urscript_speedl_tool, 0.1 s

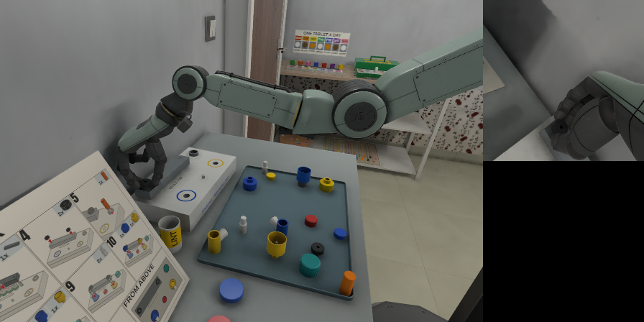R -219 387 585, 0 100 -1, -100 0 -10, 21, tips 18 33 148, 31 73 150, 9 73 151, -14 49 80. Base. Camera 1291, 2 49 87, 100 -4 0

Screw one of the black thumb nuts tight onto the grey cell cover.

speedl(in_tool([-0.006, 0.001, 0.000, -0.01, 0.01, 0.93]), a=5)
rq_move(246)
set_thumb([0.012, 0.067, -0.021])
set_index([-0.010, -0.030, -0.002])
set_middle([0.001, -0.031, -0.010])
set_ring([0.000, 0.000, -0.010])
set_base([0.000, 0.000, 0.00])
